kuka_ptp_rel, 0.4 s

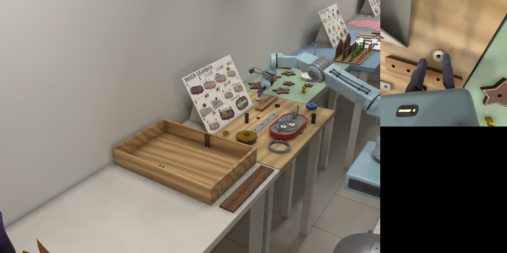R joints 13 68 -25 39 26 76 91, 795 -206 898, 36 22 -91, 51 -86 -1, 34. Torso joints 488. Base. Camera -121 1568 1702, 56 -70 -46, -79 -61 -4

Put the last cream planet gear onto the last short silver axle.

PTP_REL {A1 0.07, A2 0.39, A3 0.45, A4 0.61, A5 0.83, A6 -1.38, A7 -0.26}
